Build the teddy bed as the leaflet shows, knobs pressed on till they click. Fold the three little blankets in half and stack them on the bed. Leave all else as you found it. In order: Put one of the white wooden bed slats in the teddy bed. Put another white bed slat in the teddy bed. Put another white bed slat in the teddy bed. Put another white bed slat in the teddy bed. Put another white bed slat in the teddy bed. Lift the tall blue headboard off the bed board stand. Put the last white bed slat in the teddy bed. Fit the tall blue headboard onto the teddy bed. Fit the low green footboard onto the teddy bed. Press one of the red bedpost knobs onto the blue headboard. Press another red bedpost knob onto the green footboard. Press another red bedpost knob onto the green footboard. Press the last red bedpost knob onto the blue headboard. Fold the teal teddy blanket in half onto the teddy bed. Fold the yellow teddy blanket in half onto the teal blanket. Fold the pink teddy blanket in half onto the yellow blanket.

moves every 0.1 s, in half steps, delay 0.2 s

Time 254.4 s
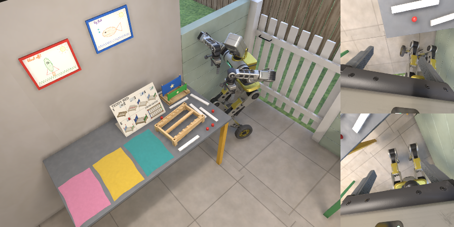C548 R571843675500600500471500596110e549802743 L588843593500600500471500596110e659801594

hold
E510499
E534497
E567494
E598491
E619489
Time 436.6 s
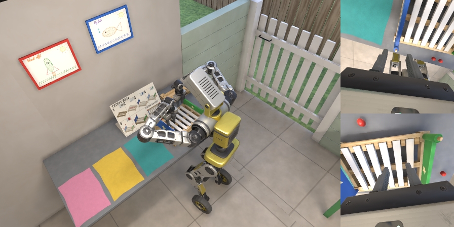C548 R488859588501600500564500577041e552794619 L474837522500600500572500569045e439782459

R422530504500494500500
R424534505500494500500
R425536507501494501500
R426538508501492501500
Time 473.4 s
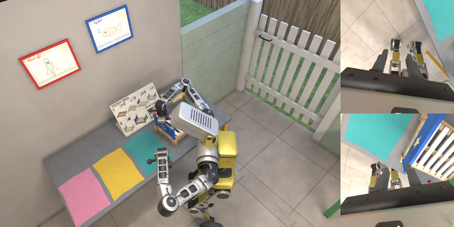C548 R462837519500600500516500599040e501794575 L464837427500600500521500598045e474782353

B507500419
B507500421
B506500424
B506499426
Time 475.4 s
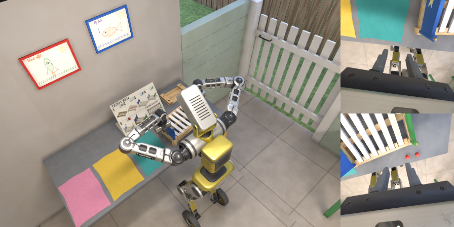C548 R524837561500600500582500558040e595794571 L460837495500600500585500553045e414782441

R504502501 L496502499500504500500
R509504501 L488502499500508500500
R516508501 L481504499500512500500
R521510502500502500500 L477506499500518500500
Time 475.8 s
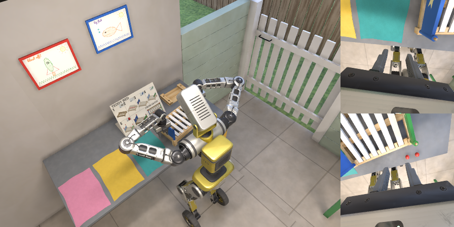C548 R525837561500600500581500558040e595794571 L460837495500600500586500551045e413782440

R528514502 L469508496500524500500
R534516503500502500500 L462508496500530500500
R541520503500504500500 L461508498500532500500
R545522504 L460510499500532500500
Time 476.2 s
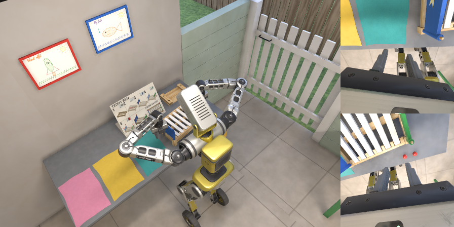C548 R530840561500600500582500557040e600796569 L454839495500600500593500537045e412786437

R549524506500502500500 L458510498499532502500
R549524506500502500500 L459510497499532502500
R550526504498504499500 L459510497500530500500
R545532504 L459510497500532500500
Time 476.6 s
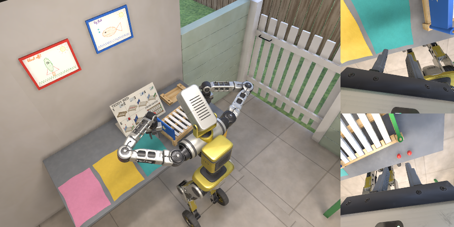C548 R540845562500600500583500555040e610801564 L445841494500600500599500513045e410790432

R538538504500502500500 L458508498500532500500
R531544501 L458508498500532500500
R523550501 L458510498502532501500e501506481
R516554501 L459510497502532501500
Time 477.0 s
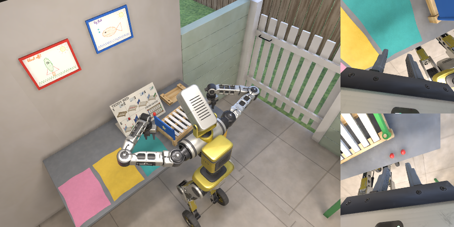C548 R550853563499600500584501554040e620806556 L435843494501600500599499488045e410794427

R513554499 L458508498500532500500
R513554499 L458510498499532502500
R512554501 L459510497499532502500
R511554498 L459510497500532500500
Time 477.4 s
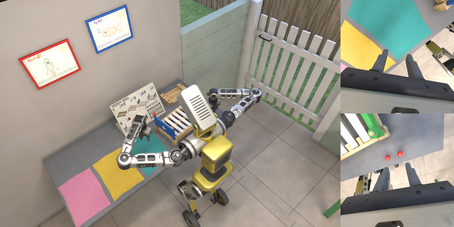C548 R553865563500600499584500554040e624809552 L426845493501600500593500464045e410796423

R508552498 L458510498500532500500
R507550500 L460510499500532500500
R507546500 L461510498500530500500
R506538499 L462508496502528501500
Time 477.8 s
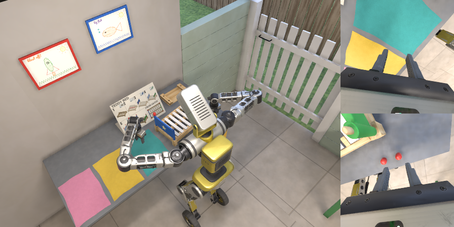C548 R556877563500600499584500554040e626810551 L416847493500600500582499442045e410798421

R501530498 L468506498502526501500
R501524498 L474506499500522500500
R503518499 L481504499500514500500
R502510501 L488502499499508502500
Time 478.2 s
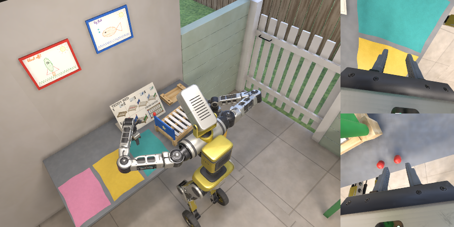C548 R556885563500600500584500554040e625810551 L409849492500600500568500426045e410800420

R500504500
hold
L500500500
hold
R500502500
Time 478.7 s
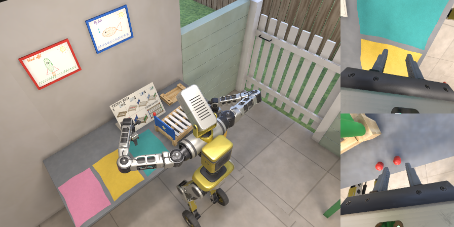C548 R557887563500600500584500554040e625811552 L406850492500600499563500423045e410800420

R500508500
R500516500
R500526500
R499534502
R500534500
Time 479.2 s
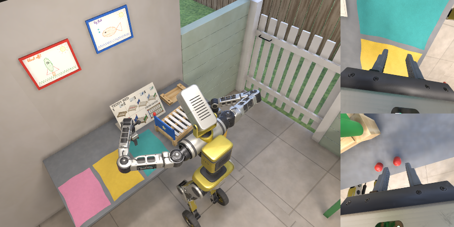C548 R557890563500600500584500553040e624811552 L406850492500600499563500423045e410800420

R500530500
R500528500
R502526501
R500522500
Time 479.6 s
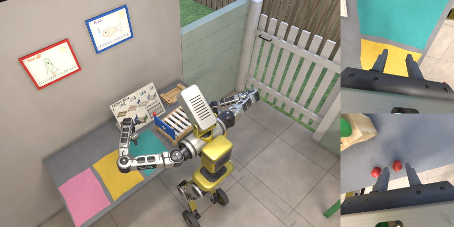C548 R557897563500600500584500554040e622812555 L406850492500600499563500423045e410800420

R500516500
R500508500
R500502500
hold
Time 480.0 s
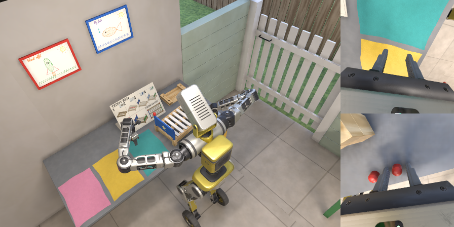C548 R557901563500600499584500554040e620813556 L406850492500600499563500423045e410800420

hold
R500500500501500498460
hold
R500500500500500500500
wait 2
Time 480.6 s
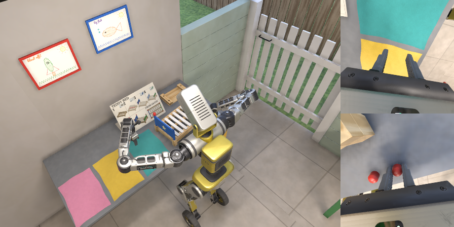C548 R557902563500600500584500554023e620813557 L406850492500600499563500423045e410800420

hold
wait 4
R500490500
R500480500
R500466500
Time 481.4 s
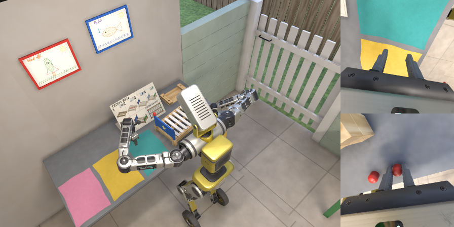C548 R557901563500600500584500553023e620813557 L406850492500600499563500423045e410800420

R498454499
R497440501
R499428502
R499422502
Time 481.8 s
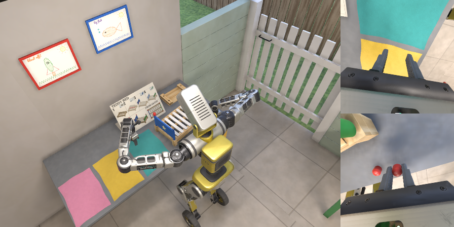C548 R557892563500600500584500553023e623812554 L406850492500600499563500423045e410800420

R497420501
R496420502
R494422506
R482432512
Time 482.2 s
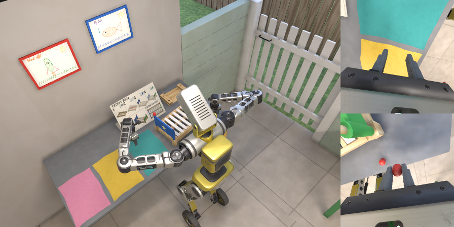C548 R556875563500600500584500554023e626810550 L406850492500600499563500423045e410800420

R471446519
R462460525
R457468529e459482540 Le502500501
R455474532e456478538
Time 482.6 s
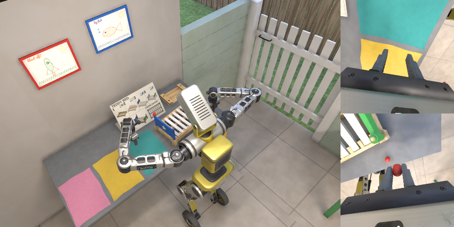C548 R552861566500600500584500554023e624809553 L406850492500600499563500423045e410800420

R455476532 Le501494498
R457480529
R462482525
R473488518
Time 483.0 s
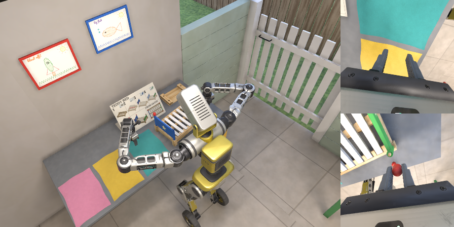C548 R542855573500600500584500554023e614805562 L406850492500600499564500423045e410800420

R483494511
R492498504
hold
hold
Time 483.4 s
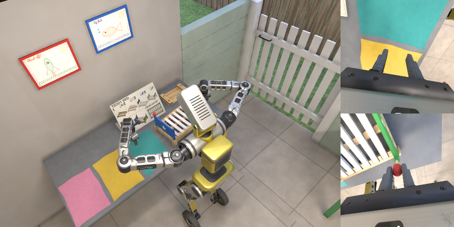C548 R536853576500600500584500554023e607802566 L406850492500600499563500423045e410800420

R500508500
R500516500
R500522500
R500526500
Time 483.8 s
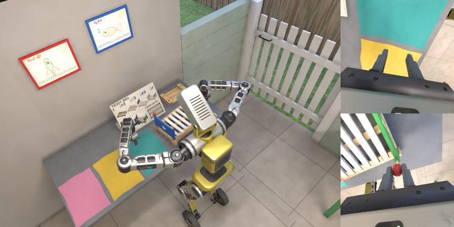C548 R536854577500600500584500554023e607802566 L406850492500600499563500423045e410800420

R500526500
R500520500
R500512500
R500508500
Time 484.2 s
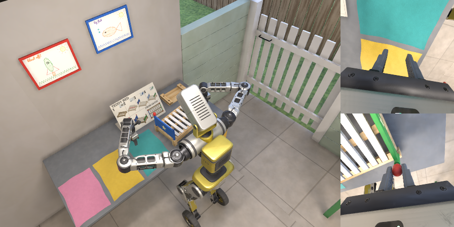C548 R536859577500600500584500554023e607804566 L406850492500600499563500423045e410800420

R500506500
R500506500
R500508500
R500508500
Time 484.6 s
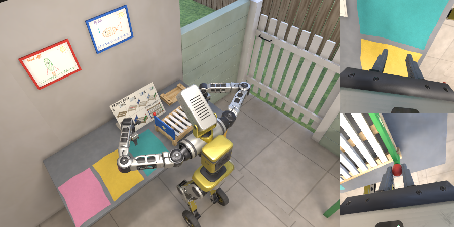C548 R536861577500600500584500554023e607804566 L406850492500600499563500423045e410800420

R500506500
R500506500
hold
hold
